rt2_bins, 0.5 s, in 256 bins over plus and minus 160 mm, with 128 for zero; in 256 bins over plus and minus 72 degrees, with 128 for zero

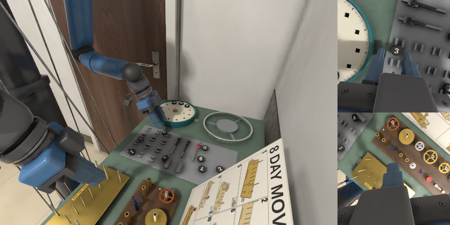R 344 -219 189, 34 31 -89, 67 -74 0, 0. L 347 148 58, 47 -2 -88, -8 -100 -1, 34. Base. Camera 544 -371 477, -25 79 -56, 96 29 -2

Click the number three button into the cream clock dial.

0 128 128 128 128 128 128 255 127 123 121 127 126 128 161 128 128 128
